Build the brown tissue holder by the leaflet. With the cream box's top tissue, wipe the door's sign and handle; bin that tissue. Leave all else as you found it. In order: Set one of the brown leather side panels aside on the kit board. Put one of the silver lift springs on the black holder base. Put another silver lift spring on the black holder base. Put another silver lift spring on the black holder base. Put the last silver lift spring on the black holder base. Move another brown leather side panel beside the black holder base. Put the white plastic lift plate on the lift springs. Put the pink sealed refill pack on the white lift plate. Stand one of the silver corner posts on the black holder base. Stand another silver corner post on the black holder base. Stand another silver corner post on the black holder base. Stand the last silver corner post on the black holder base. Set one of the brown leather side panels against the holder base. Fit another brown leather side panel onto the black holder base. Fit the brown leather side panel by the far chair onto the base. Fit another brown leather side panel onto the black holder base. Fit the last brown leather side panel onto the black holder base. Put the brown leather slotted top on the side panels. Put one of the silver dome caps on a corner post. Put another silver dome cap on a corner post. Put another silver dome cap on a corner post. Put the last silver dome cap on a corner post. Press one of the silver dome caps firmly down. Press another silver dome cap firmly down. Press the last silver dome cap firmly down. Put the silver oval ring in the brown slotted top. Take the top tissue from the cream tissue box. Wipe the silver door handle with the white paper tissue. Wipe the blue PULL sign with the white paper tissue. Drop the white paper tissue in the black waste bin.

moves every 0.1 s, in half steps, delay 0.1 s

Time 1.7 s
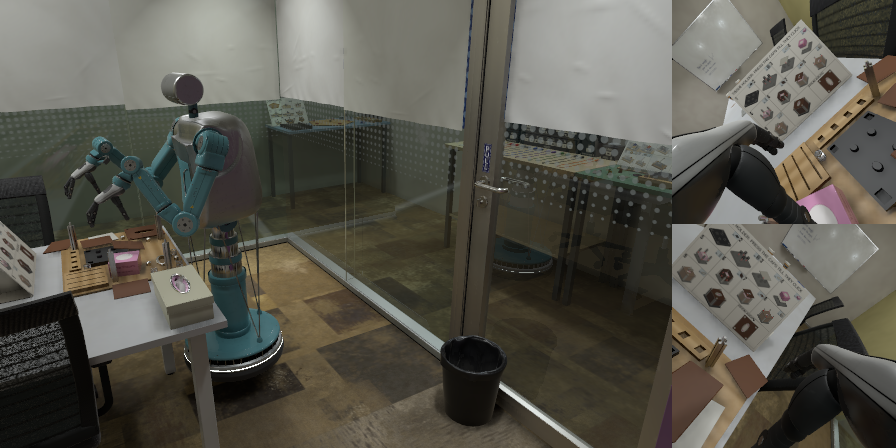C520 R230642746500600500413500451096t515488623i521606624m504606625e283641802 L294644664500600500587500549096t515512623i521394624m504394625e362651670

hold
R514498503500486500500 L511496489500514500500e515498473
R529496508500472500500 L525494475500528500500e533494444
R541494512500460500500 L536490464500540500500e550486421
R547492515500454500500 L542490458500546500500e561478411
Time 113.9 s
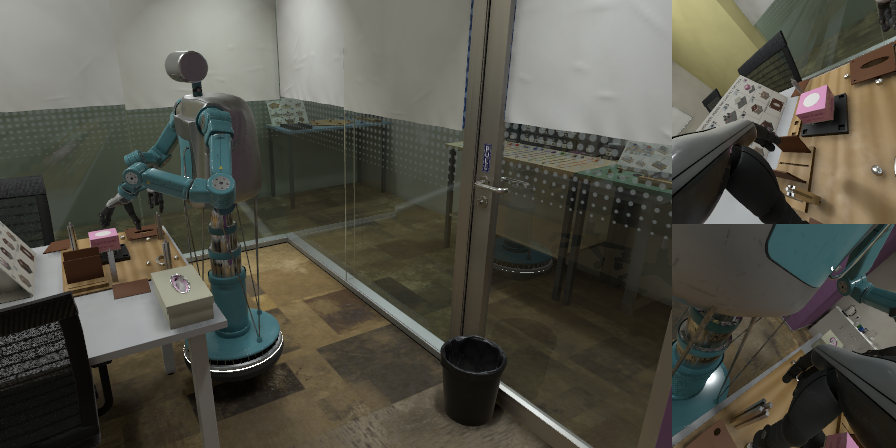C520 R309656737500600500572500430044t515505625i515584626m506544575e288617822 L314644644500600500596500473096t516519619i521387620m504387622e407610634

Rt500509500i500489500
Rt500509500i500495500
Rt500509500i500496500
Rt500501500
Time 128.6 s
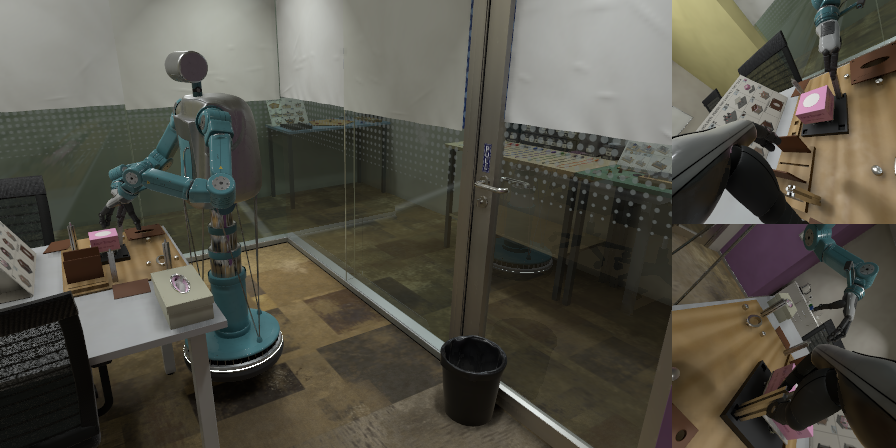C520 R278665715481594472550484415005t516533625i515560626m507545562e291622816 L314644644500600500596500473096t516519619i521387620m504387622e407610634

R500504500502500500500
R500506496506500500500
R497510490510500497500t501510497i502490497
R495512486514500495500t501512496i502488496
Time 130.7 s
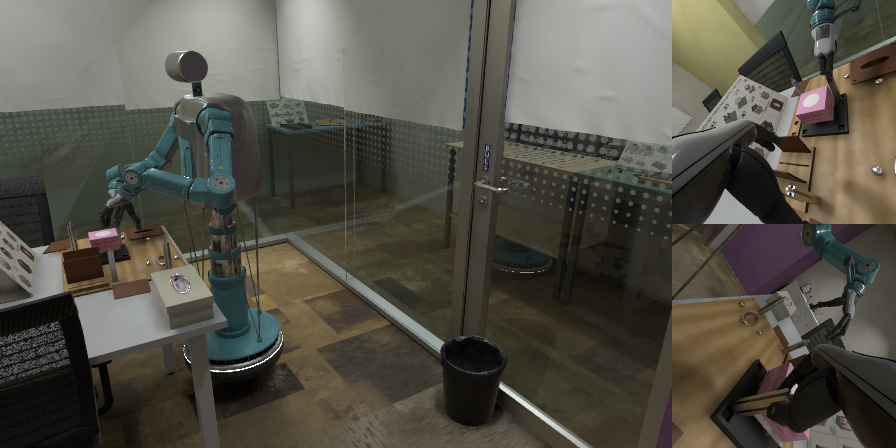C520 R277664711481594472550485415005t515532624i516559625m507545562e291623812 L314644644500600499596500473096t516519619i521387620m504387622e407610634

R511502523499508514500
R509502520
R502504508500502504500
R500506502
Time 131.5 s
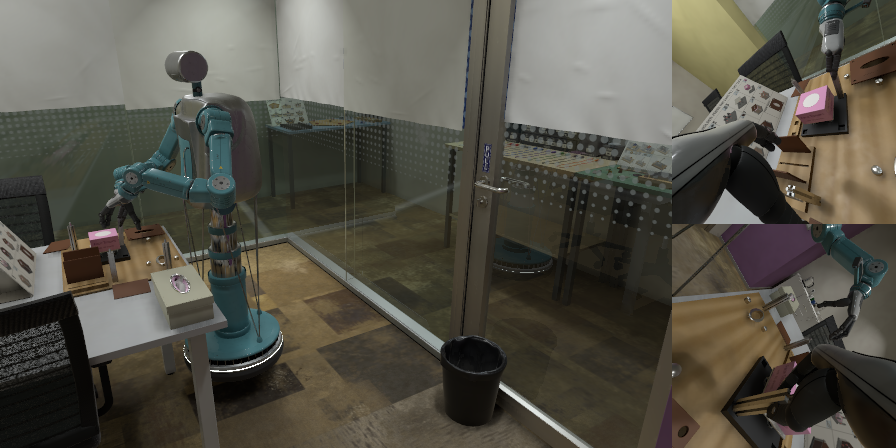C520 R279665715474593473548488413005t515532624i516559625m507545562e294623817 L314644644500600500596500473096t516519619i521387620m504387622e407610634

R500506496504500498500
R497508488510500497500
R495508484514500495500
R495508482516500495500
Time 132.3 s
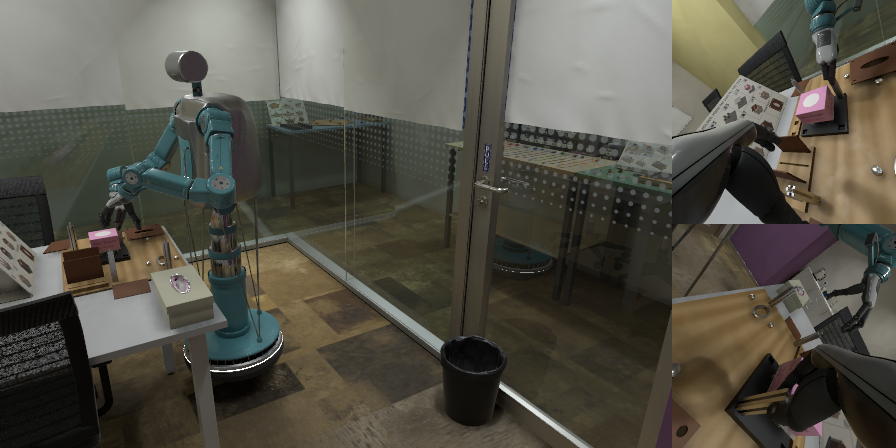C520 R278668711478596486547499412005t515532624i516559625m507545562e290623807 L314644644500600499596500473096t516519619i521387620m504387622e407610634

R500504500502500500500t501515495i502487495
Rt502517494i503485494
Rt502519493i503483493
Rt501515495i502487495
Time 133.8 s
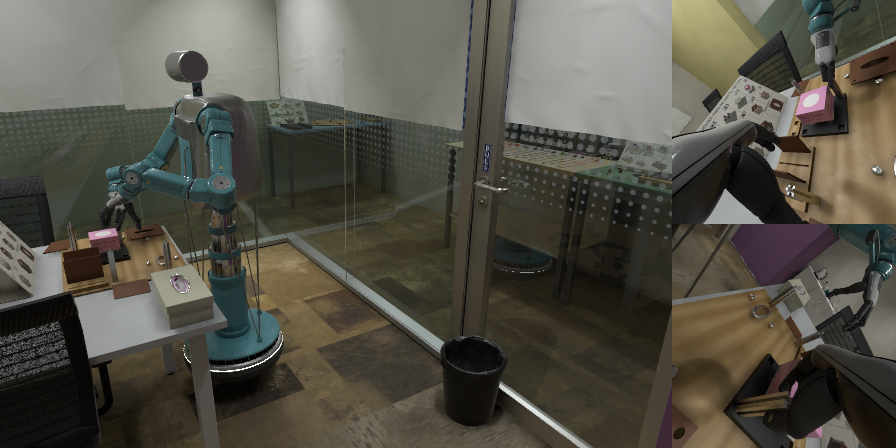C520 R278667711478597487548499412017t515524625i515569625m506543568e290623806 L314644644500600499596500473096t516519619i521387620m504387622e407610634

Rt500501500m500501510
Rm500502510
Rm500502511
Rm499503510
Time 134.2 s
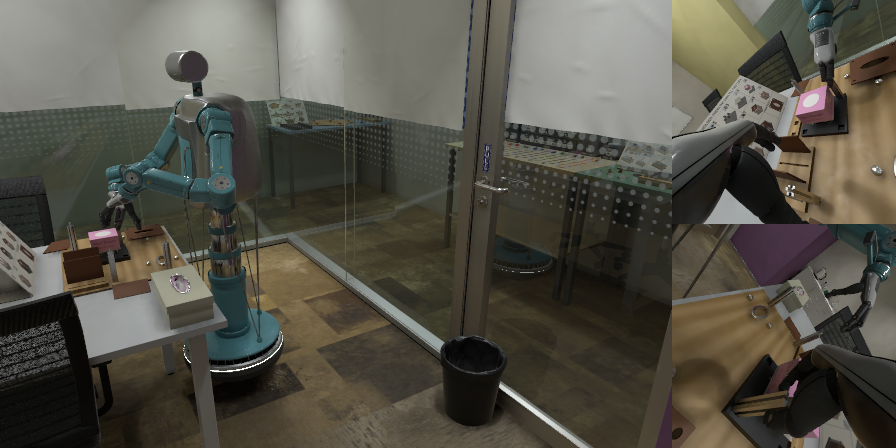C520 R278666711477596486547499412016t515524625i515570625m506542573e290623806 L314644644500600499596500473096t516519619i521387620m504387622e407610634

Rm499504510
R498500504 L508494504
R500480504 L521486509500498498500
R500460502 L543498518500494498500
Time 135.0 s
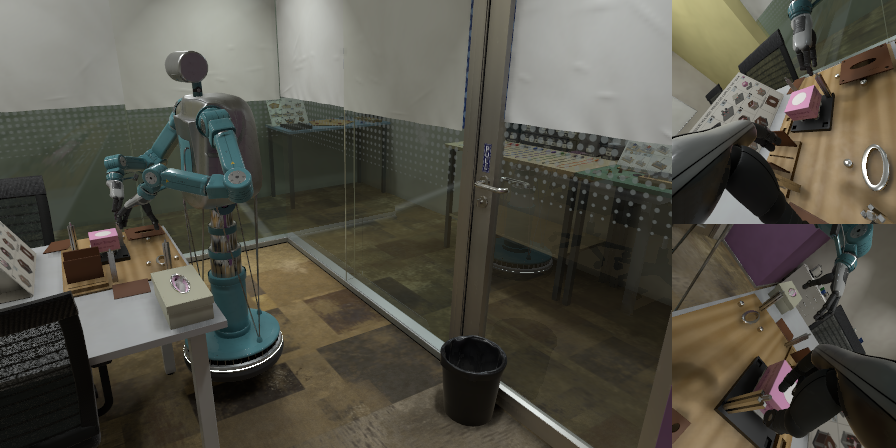C520 R274654717480597490539498408017t515524625i515569625m506544577e287620811 L331648651500600500598500480096t516519619i521387620m504387622e425605638

R445476585501546484500 L574536532500492500500
R445478589501548484500 L562534527500494498500
R445478589503548484500 L543532518500494498500
R445480587503546484500 L523522509
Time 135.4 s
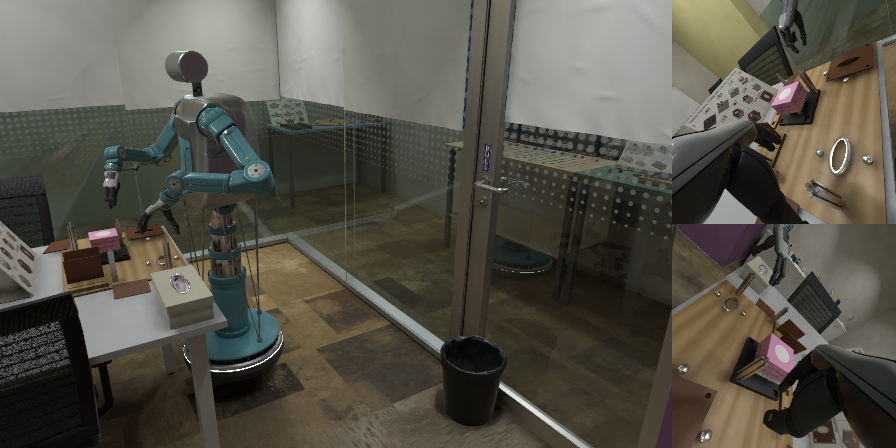C520 R265649733488599495509497400017t515524625i515569625m506544574e288616823 L343654656500600500599500484096t516519619i521387620m504387622e437602644

R445480585503546484500
R454482575503540486500 L502502502
R463486558503530490500
R478492535502518494500
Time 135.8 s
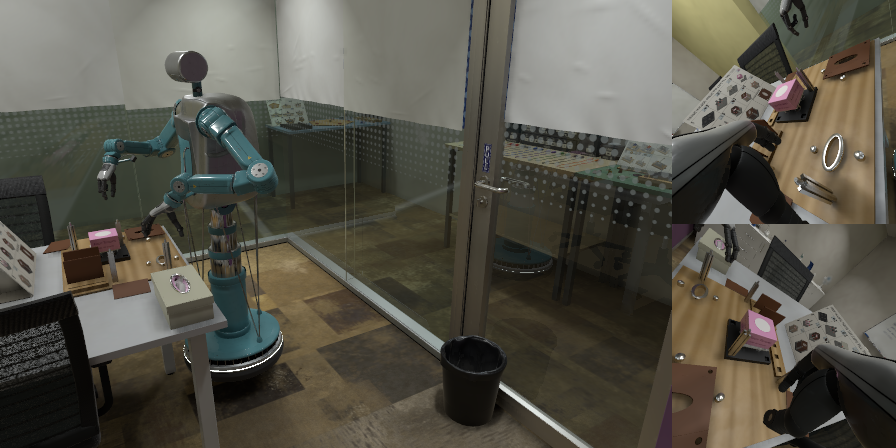C520 R254645751499600500476499403017t515524625i515569625m506544574e290608838 L345656657500600500599500485096t516519619i521387620m504387622e440602646

hold
hold
hold
hold
hold
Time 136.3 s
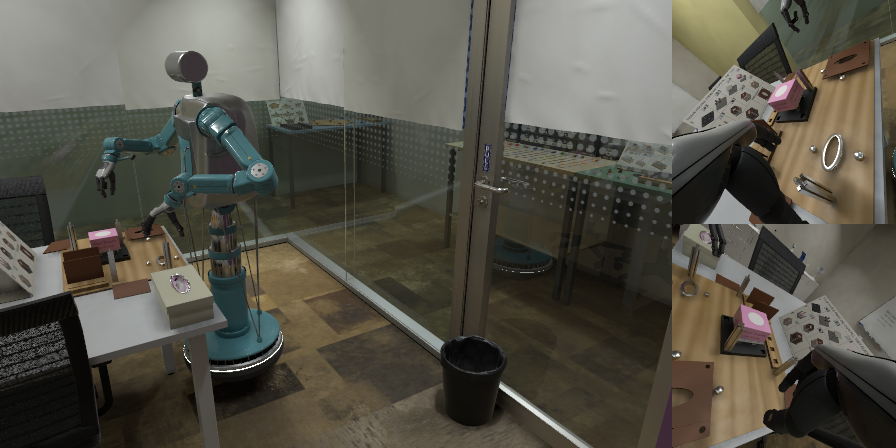C520 R253644753500600500473500404017t515524625i515569625m506544574e290607839 L345656657500600500599500485096t516519619i521387620m504387622e440602646

Li499501501m500504500
Lt500498502i498503502m500522499
Lt500494503i496505503m501556483
Lt500492504i495506503m502561461
Lt500495503i496505502m502542457
Lm501516472
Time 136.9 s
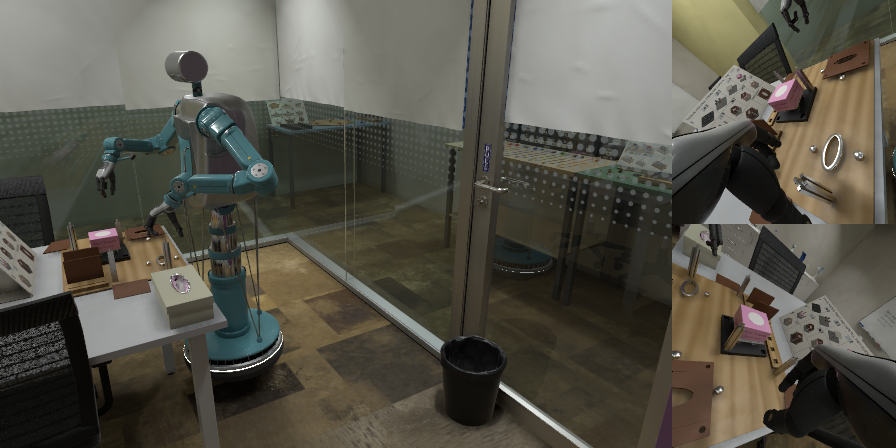C520 R253644753500600500473500404017t515524625i515569625m506544574e290607839 L345656657500600500599500485084t515515622i517391623m505441605e440602646

hold
Lm500501495
Lt500496501i500502500
Lt500491502i500507502
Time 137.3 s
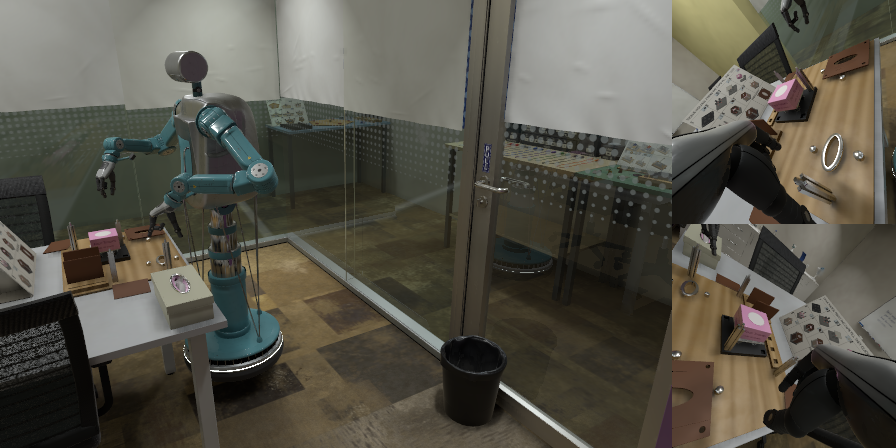C520 R253644753500600500473500404017t515524625i515569625m506544574e290607839 L345656657500600500599500485072t515513623i515394624m506456576e440602646

Lt500487501i500512501
Lt500487501i500515501
Li500513500
Li500512500
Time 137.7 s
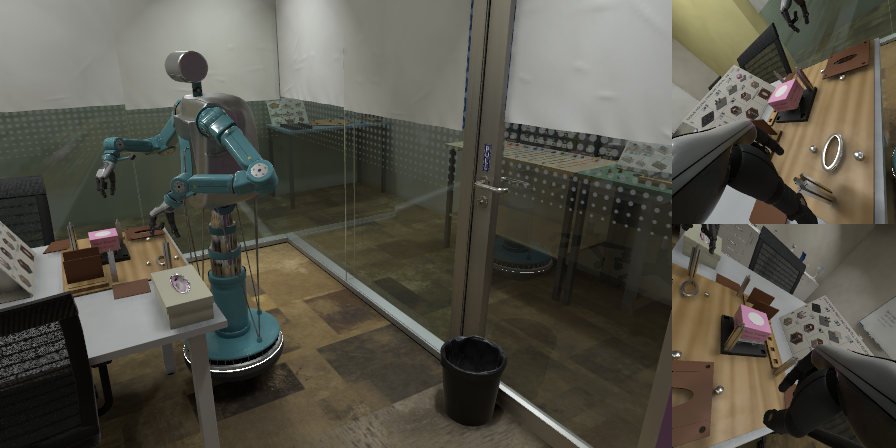C520 R253644753500600500473500404017t515524625i515569625m506544574e290607839 L345656657500600500599500485050t515498627i515409625m506456575e440602646

Lt500498498i500513500
Lt500493499i500512500
Lt500490500i500511500
Lt500489500i500505500
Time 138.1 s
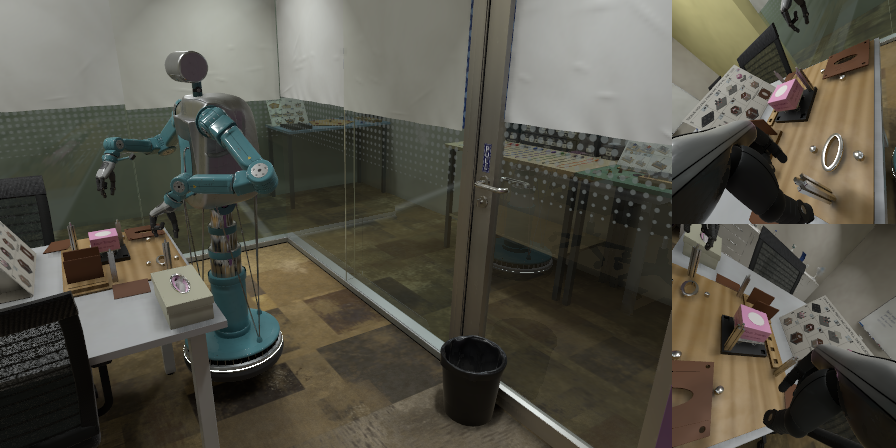C520 R253644753500600500473500404017t515524625i515569625m506544574e290607839 L345656657500600500599500485037t515492624i515424625m506456574e440602646

Lt500489500i500504500
Lt500490500
Lt500497499i500507499
Lt500501500i500501500
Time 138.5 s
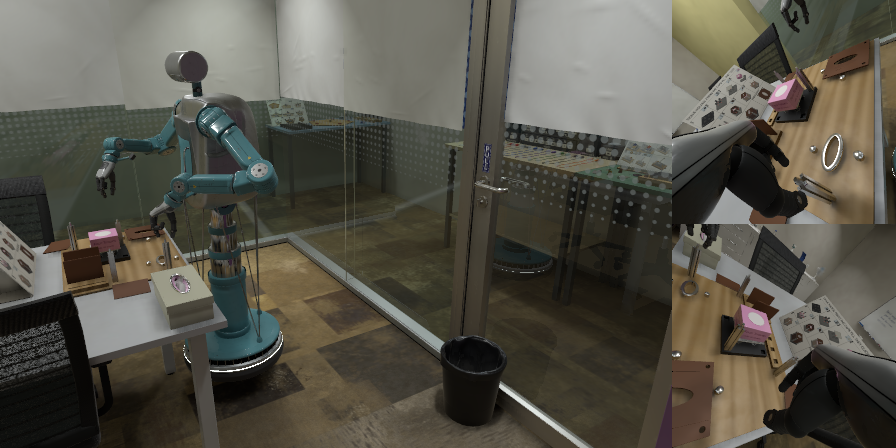C520 R253644753500600500473500404017t515524625i515569625m506544574e290607839 L345656657500600500599500485023t515481625i515429625m506456574e440602646

Lt499500500i500501500
Lt501487498i501510498m500500498
Lt500499500i500499500m501500500
Lt500499500
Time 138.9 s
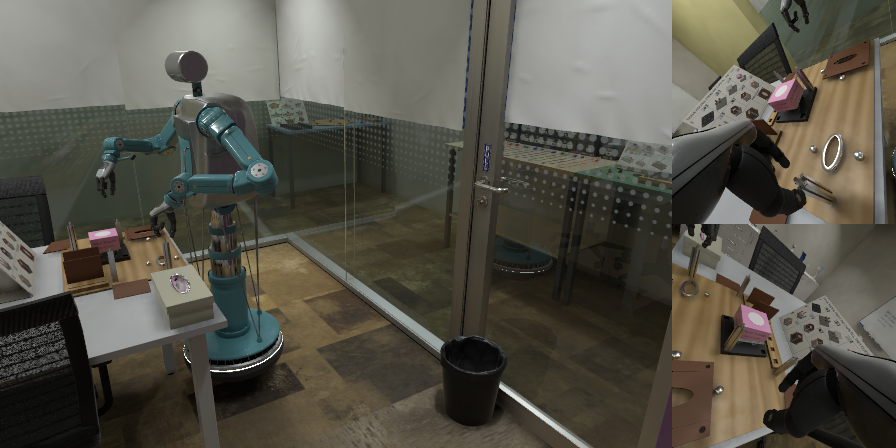C520 R253644753500600500473500404017t515524625i515569625m506544574e290607839 L345656657500600500599500485018t515478624i516433625m506456574e440602646

Lm500500501
hold
hold
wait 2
L500516498500502500500
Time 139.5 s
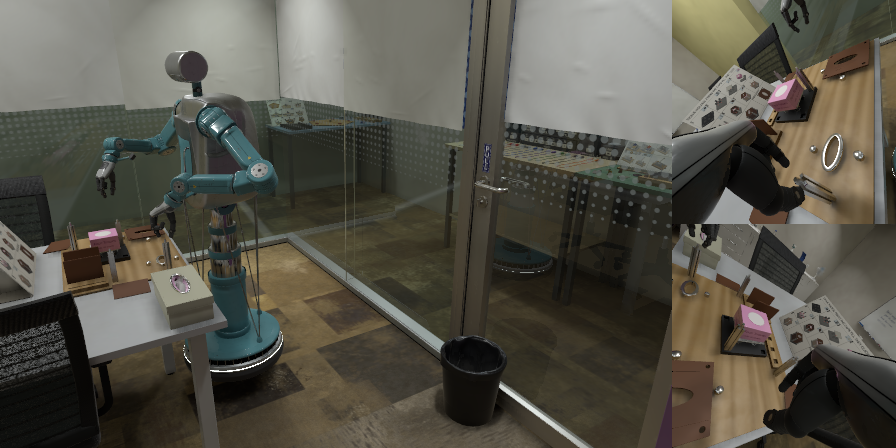C520 R253644753500600500473500404017t515524625i515569625m506544574e290607839 L345656657500600500599500485018t515476624i516430625m506456574e440602646

L498538498
L498544498500502500500
L498536500
L500522500
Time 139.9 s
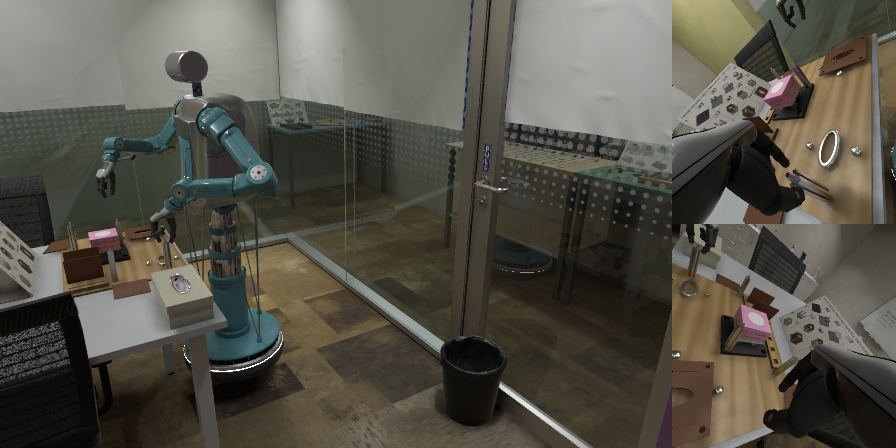C520 R253644753500600500473500404017t515524625i515569625m506544574e290607839 L345663657500600500599500484018t515476624i516430625m506456574e439604647

hold
L500500500
hold
Lt500499500i499501500
Lt500495500i499504500
hold
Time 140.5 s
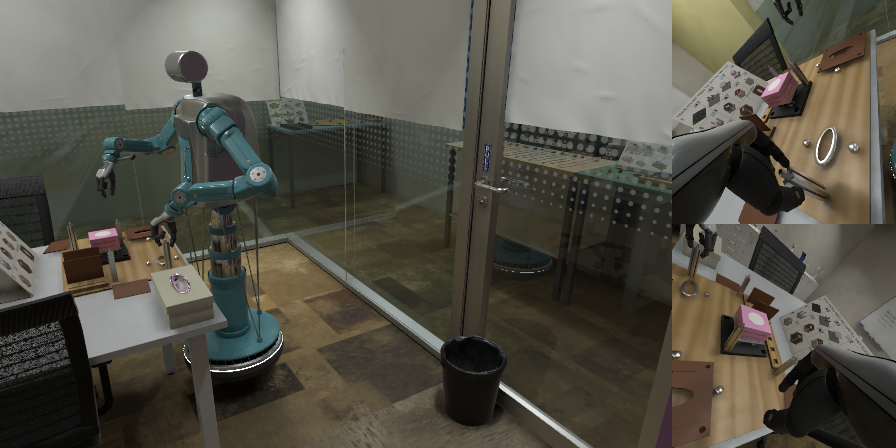C520 R253644753500600500473500404017t515524625i515569625m506544574e290607839 L345665657500600500599500484018t515476624i515430625m506456574e439605648

Lt500496500i500505500
Lt500496500i501505500
Li501505500
Lt499497500i500505500
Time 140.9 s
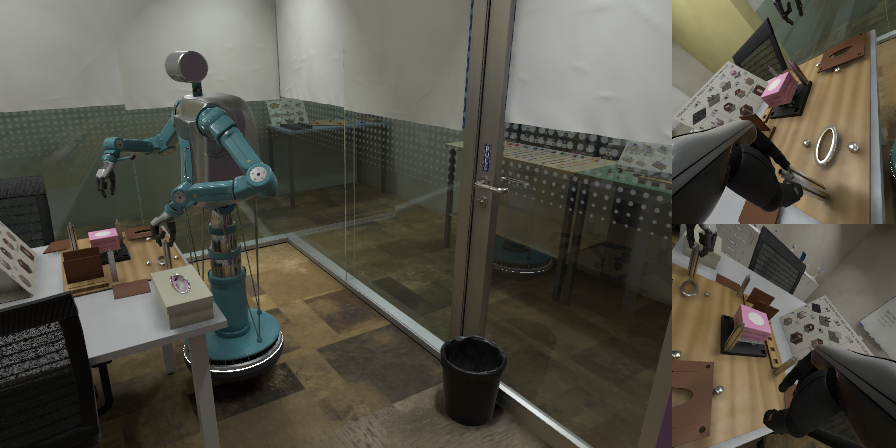C520 R253644753500600500473500404017t515524625i515569625m506544574e290607839 L345665657500600500599500484010t515471624i515435625m506456574e439605648

Lt500497500i500505500
Lt500496500i500505500
Lt501496499i501505499
Lt501490497i502510496m500500497
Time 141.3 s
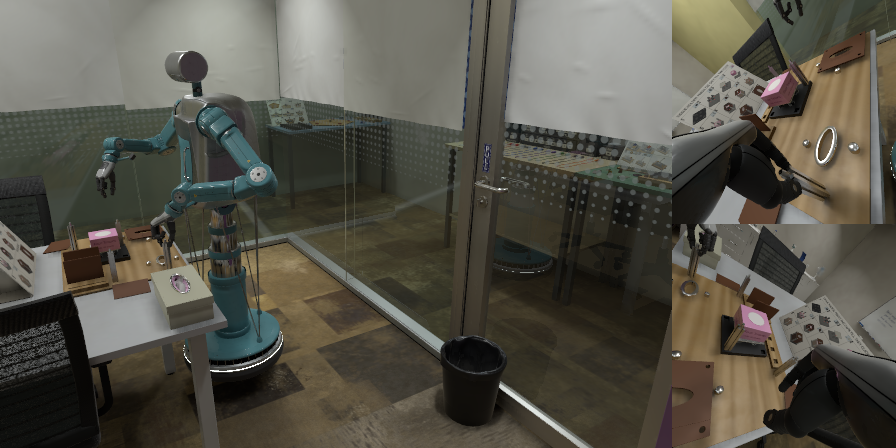C520 R253644753500600500473500404017t515524625i515569625m506544574e290607839 L345665657500600500599500484006t515469625i515439626m506456574e439605648

Lt502484494i503516493
Lt501483494m500500497
L500498500t501482494i502517494m500500497
L500482500m500500497
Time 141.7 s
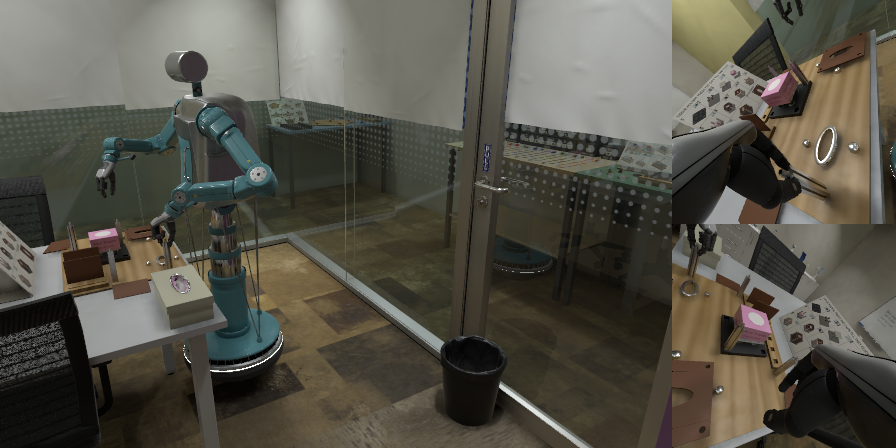C520 R253644753500600500473500404017t515524625i515569625m506544574e290607839 L345665657500600500599500484004t515467624i516441625m506456571e439605648

L498462500500502500500i503517494m500500497
L483454511500510502500
L463458522500520504500t502482494m500500497
L438474533498532506500e436528473
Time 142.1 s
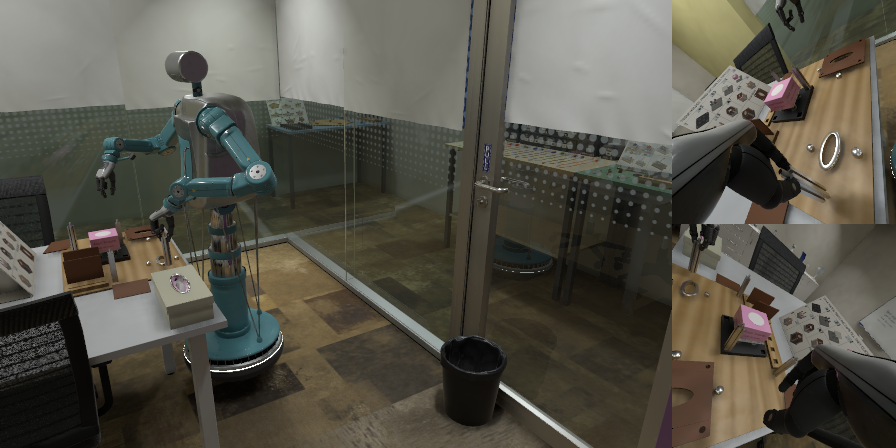C520 R253644753500600500473500404017t515524625i515569625m506544574e290607839 L343659658500600500598500481004t515467624i516441625m506456568e438603645

Re504506498 L420492544498542508500e415550481
L413504551498546508500t503482494i503518493m500500497e401558489
L411506551498548508500t503481494e396554498
L411504549501548510500e392548504
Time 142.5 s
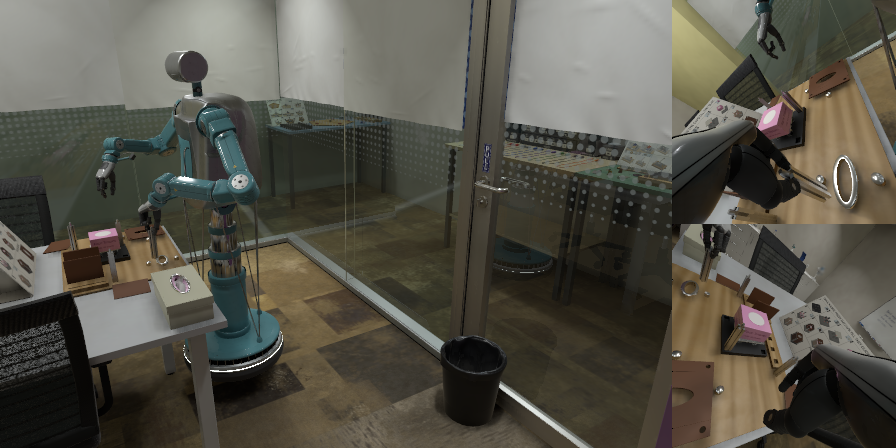C520 R253644753500600500473500404017t515524625i515569625m506544574e291608839 L328656666495600499589504454004t515467624i517441625m506456565e421611641

L411504549501548510500m500499499e390538508
L413506549498546508500
L417504549498544508500
L430506540500536508500
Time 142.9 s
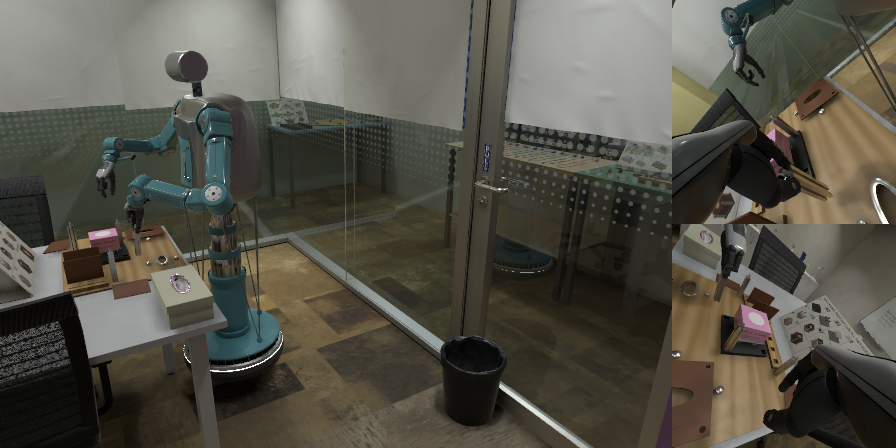C520 R253644753500600500473500404017t515524625i515569625m506544574e291607839 L309658677489599501567508426004t515467624i518441626m506455563e397620642

L448508529500528506500
L471508516500516504500
L490504507
hold
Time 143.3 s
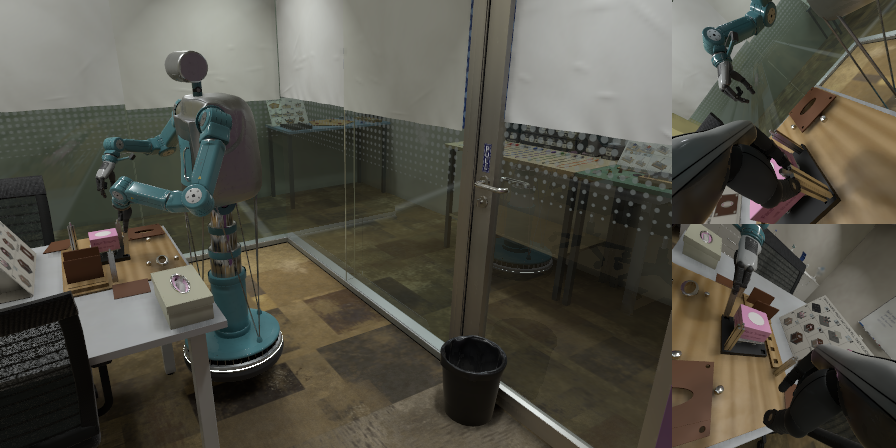C520 R253644753500600500473500404017t515524625i515569625m506544574e291607839 L297659684486599504549511414004t515467624i518441626m506455563e382621645

L500498500t504482493i501519492
hold
L500502498502490504500
L500504496504478508500
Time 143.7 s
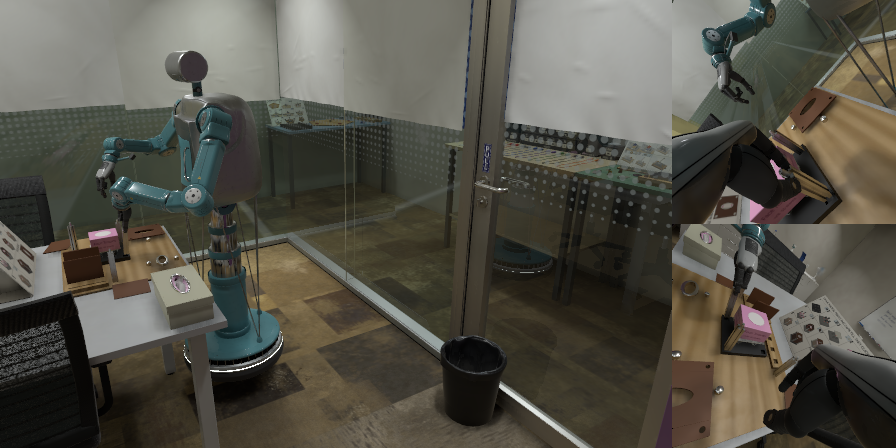C520 R253644753500600500473500404017t515524625i515569625m506544574e291607839 L297659684485599504550511414004t516467624i516441625m506455563e383622646

L500506496504480508500t502483495i503516494
L500508498t501489497i502511496m500500499
L500506498t501492498i501508497
L502504500
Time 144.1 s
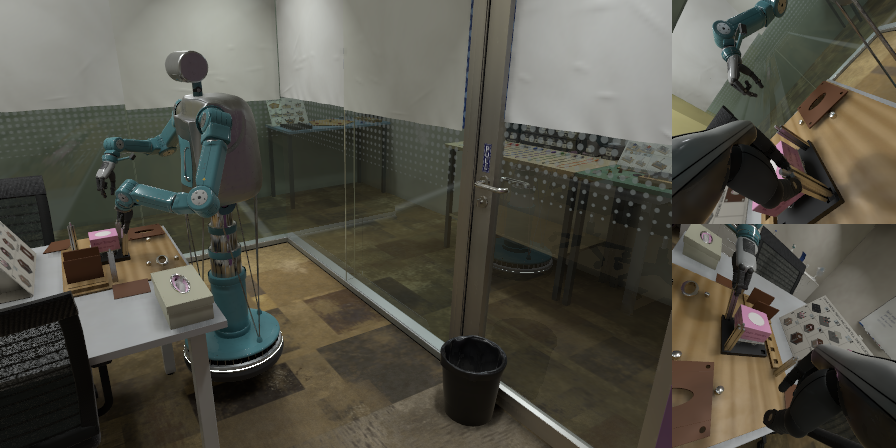C520 R253644753500600500473500404017t515524625i515569625m506544574e291607839 L297660683481598504558515420004t517467624i516441625m506455563e387623647

L504502500i501508498
L504502498
L502504498500500498500
L498506500500500496500
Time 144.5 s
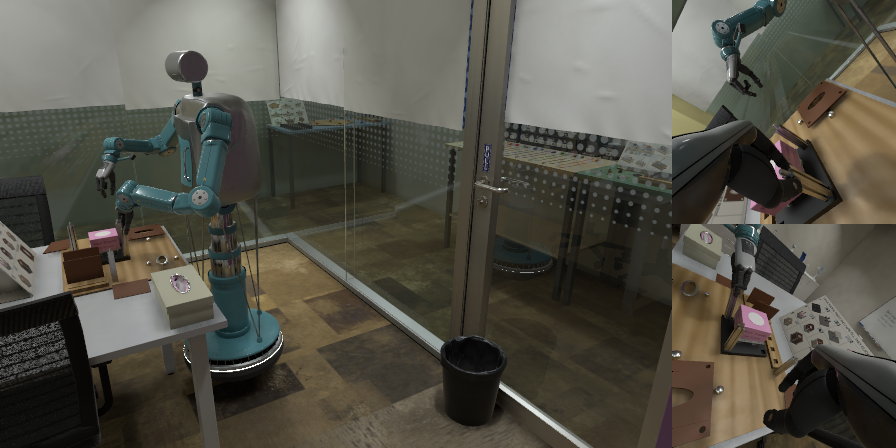C520 R253644753500600500473500404017t515524625i515569625m506544574e291607839 L297661683481598504558515420005t517468624i516440626m507455562e388623647

L496506502t500491498i502510497
Lt500489497i502512496m500500501
L502506500498500498500t500487496i502514495
Lt501485495i502516494
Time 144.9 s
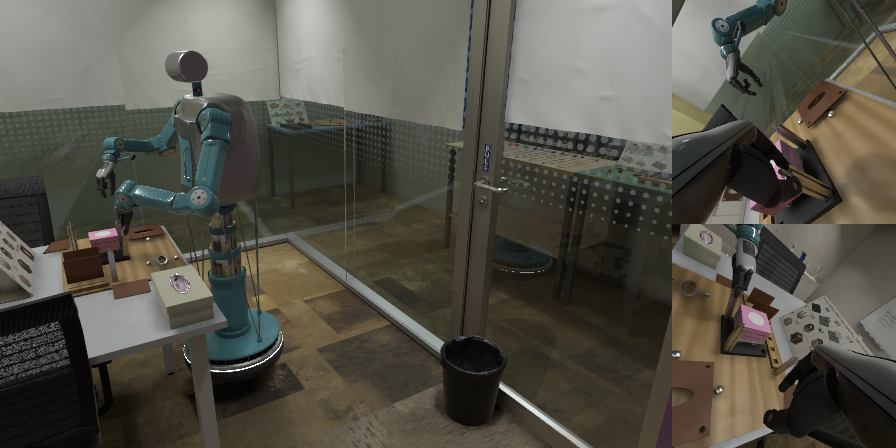C520 R253644753500600500473500404017t515524625i515569625m506544574e291607839 L297661683482598504559514420004t516467624i516440626m507455562e387623647

Lt502483494i503517493
Lt502482494i503519493
L500498498
L500492498
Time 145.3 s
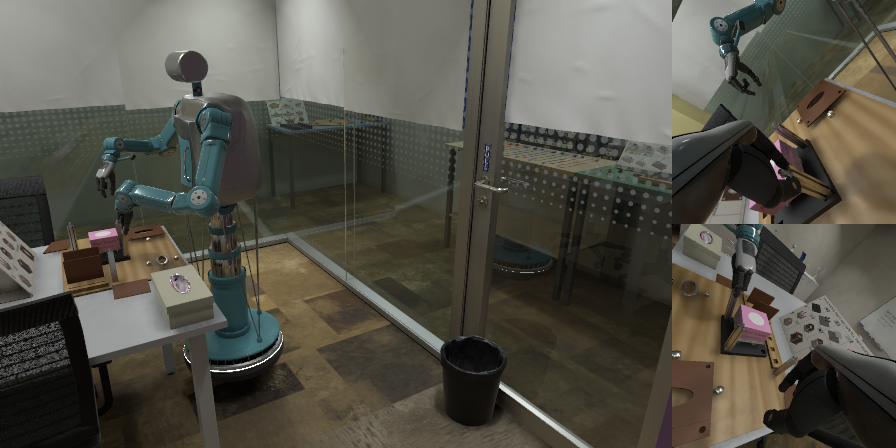C520 R253644753500600500473500404017t515524625i515569625m506544574e291607839 L297661683482598504559514420004t516467624i516441625m507455563e386623647

L500490500t501483494i503517493
Lt501489497i502511496
Lt500492498i501508497
hold
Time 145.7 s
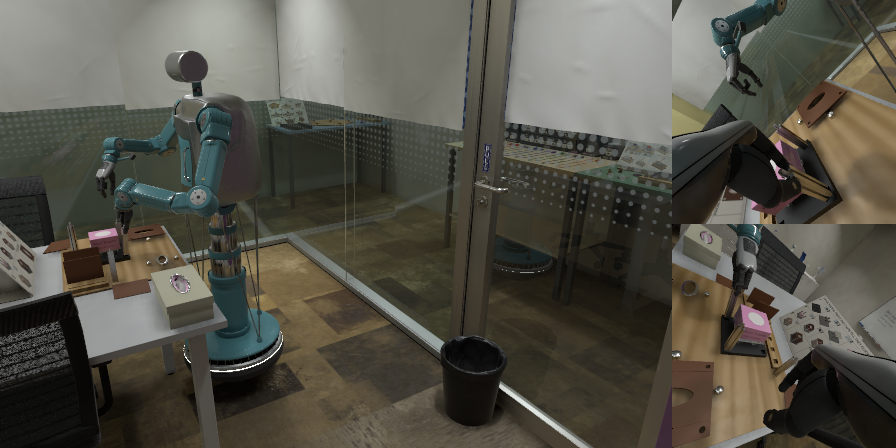C520 R253644753500600500473500404017t515524625i515569625m506544574e291607839 L297660683483598504559513420005t516467624i516440625m507455563e386623646

hold
L498500500498510502500
L498500500496522504500
L500504502496520502500
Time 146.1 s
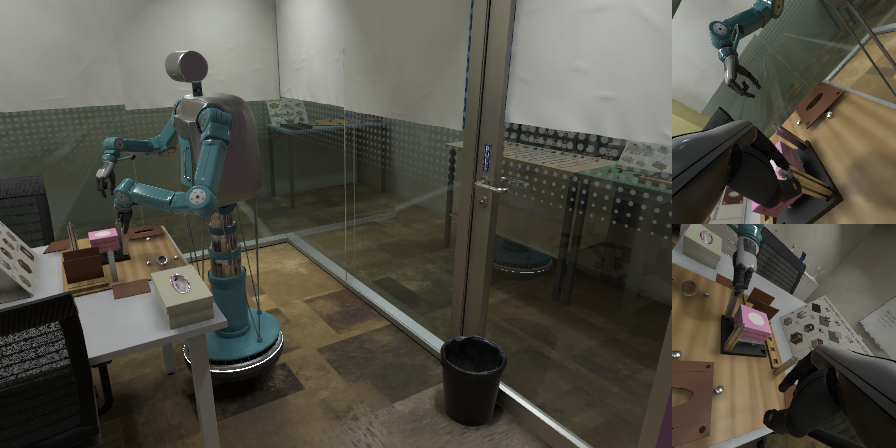C520 R253644753500600500473500404017t515524625i515569625m506544574e291607839 L297660683482598503555513417005t515468624i516440625m507455563e386623646

L500506502498510500500
L502506500
hold
L504502498
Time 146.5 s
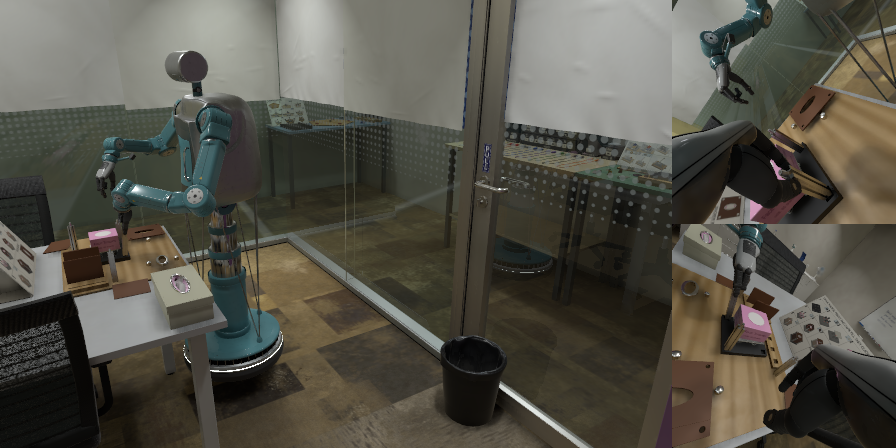C520 R253644753500600500473500404017t515524625i515569625m506544574e291607839 L297661683481598504548512413005t515468624i516440625m507455563e384622646

L504502498
L502504500500500498500
L498506502
L496504502498500498500
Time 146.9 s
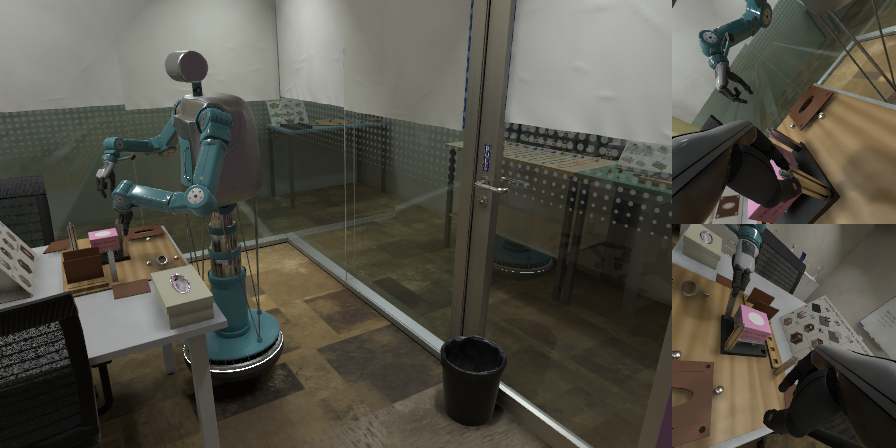C520 R253644753500600500473500404017t515524625i515569625m506544574e291607839 L297662683482598504549512413005t515468624i516440625m507455563e385622645

hold
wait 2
L500500500
hold
L494502502500500494500
